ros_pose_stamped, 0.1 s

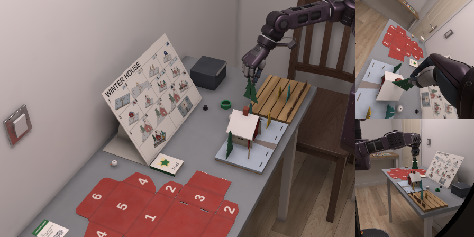R 467 22 254, 2 5 -100, 13 99 6, 0, tips 13 32 105, 14 45 106, 5 37 60, -8 35 52, -18 33 48. Base. Camera -381 1155 1242, 57 -53 -63, -71 -71 -5
pose: {position: {x: 0.4666, y: 0.0223, z: 0.2543}, orientation: {x: 0.065, y: 0.997, z: 0.027, w: 0.007}}
gripper: {position: 0.0000}
thumb: {thumb_x: 0.0126, thumb_y: 0.0324, thumb_z: 0.1048}
index: {index_x: 0.0137, index_y: 0.0450, index_z: 0.1058}
middle: {middle_x: 0.0052, middle_y: 0.0367, middle_z: 0.0597}
ring: {ring_x: -0.0081, ring_y: 0.0345, ring_z: 0.0525}
little: {little_x: -0.0182, little_y: 0.0327, little_z: 0.0483}
base: {forward: 0.0000, left: 0.0000, turn_left: 0.000}

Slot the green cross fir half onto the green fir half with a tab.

pose: {position: {x: 0.4603, y: 0.0711, z: 0.2531}, orientation: {x: -0.020, y: 0.999, z: 0.028, w: 0.004}}
thumb: {thumb_x: 0.0129, thumb_y: 0.0359, thumb_z: 0.1048}
index: {index_x: 0.0140, index_y: 0.0415, index_z: 0.1041}
middle: {middle_x: 0.0052, middle_y: 0.0367, middle_z: 0.0602}
ring: {ring_x: -0.0081, ring_y: 0.0341, ring_z: 0.0528}
little: {little_x: -0.0181, little_y: 0.0327, little_z: 0.0487}
